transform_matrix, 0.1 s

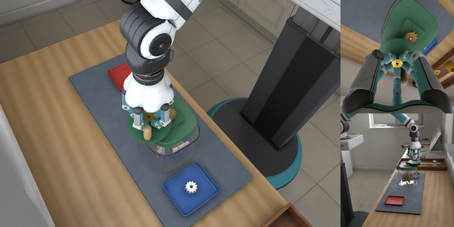R 685 -24 233, 0 0 -100, 42 91 0, 20, tips 0 -18 146, 18 -3 146, 10 15 145, -11 14 146, -17 -6 146. Base. Camera 874 262 766, -37 -42 -83, -80 60 6
matrix: -0.906 0.424 0.003 0.685 0.424 0.906 0.002 -0.024 -0.001 0.003 -1.000 0.233; gripper: 0.020; thumb: 0.000 -0.018 0.146; index: 0.018 -0.003 0.146; middle: 0.010 0.015 0.145; ring: -0.011 0.014 0.146; little: -0.017 -0.006 0.146
base: 0.000 0.000 0.000

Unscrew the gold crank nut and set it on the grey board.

matrix: -1.000 -0.015 0.000 0.685 -0.015 1.000 0.003 -0.024 0.000 0.003 -1.000 0.234; gripper: 0.005; thumb: 0.000 -0.006 0.139; index: -0.003 0.000 0.134; middle: 0.001 -0.001 0.135; ring: 0.001 0.000 0.135; little: 0.000 0.002 0.135
